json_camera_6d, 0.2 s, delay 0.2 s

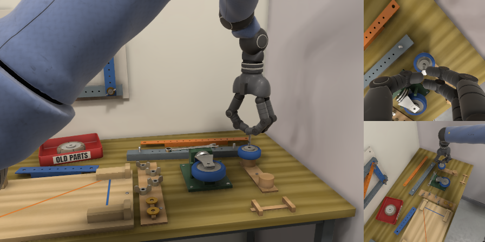R 199 33 942, 2 95 30, 75 18 -63, 0, tips 0 -13 158, 15 12 161, -15 7 159. Base. Camera 434, -2 -95 -30
{"arm": {"position": [0.199, 0.033, 0.942], "rotation": [0.656, -0.236, 0.717, 0.755, 0.184, -0.630], "gripper": 0.000, "thumb": [0.000, -0.013, 0.158], "index": [0.015, 0.012, 0.161], "middle": [-0.015, 0.007, 0.159]}, "base": [0.000, 0.000, 0.000]}

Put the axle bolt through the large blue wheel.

{"arm": {"position": [0.172, 0.033, 0.916], "rotation": [0.453, -0.271, 0.849, 0.891, 0.118, -0.438], "gripper": 0.000, "thumb": [0.000, -0.011, 0.157], "index": [0.015, 0.008, 0.159], "middle": [-0.015, 0.008, 0.160]}, "base": [0.000, 0.000, 0.000]}
